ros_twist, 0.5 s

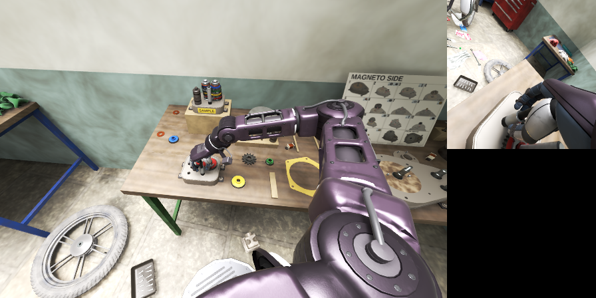R 450 -127 77, 3 -2 -100, 46 89 0, 25, tips 13 20 105, 20 57 106, 6 57 105, -8 35 48, -18 35 44. Base. Head -29 49. Camera 120 -40 559, 58 -31 -75, -48 -88 0

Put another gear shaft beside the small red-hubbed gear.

twist: {linear: {x: -0.001, y: 0.000, z: 0.037}, angular: {x: 0.00, y: 0.00, z: 0.00}}
gripper: {position: 0.026}
thumb: {thumb_x: -0.001, thumb_y: 0.005, thumb_z: 0.000}
index: {index_x: 0.000, index_y: -0.003, index_z: 0.000}
middle: {middle_x: -0.001, middle_y: -0.002, middle_z: 0.000}
ring: {ring_x: 0.000, ring_y: -0.002, ring_z: 0.010}
little: {little_x: 0.002, little_y: -0.001, little_z: 0.002}
cmd_vel: {linear: {x: 0.000, y: 0.000}, angular: {z: 0.000}}
head: {pan: 0.00, tilt: 0.00}
